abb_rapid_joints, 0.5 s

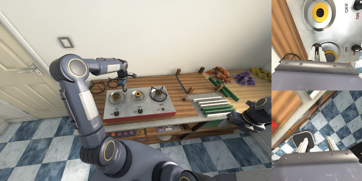R joints -8 12 -37 101 -12 61 -13, 384 -409 1025, 0 0 -100, -17 -99 0, 64. L joints 9 29 8 89 -27 63 -74, 499 280 994, 1 0 -100, -99 -11 -1, 11. Torso joints 535. Base. Head 19 48. Camera 47 25 1546, 63 22 -75, 33 -95 0
T_ROB_R: MoveAbsJ [-8.1,11.9,-36.6,100.6,-12.1,60.9,-12.7], vmax, fine, tool0;
T_ROB_R: g_MoveTo 63.9;
T_ROB_L: MoveAbsJ [9.3,28.6,7.7,89.4,-26.5,63.5,-74.1], vmax, fine, tool0;
T_ROB_L: g_MoveTo 10.7;
Set_torso [534.6];
Set_base [0.0,0.0,0.0];
Set_head [19.0,48.4];

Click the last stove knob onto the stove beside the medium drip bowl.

T_ROB_L: MoveAbsJ [0.7,30.4,13.9,93.4,-29.3,64.2,-79.1], vmax, fine, tool0;
T_ROB_L: g_MoveTo 0.1;
Set_head [18.9,48.4];
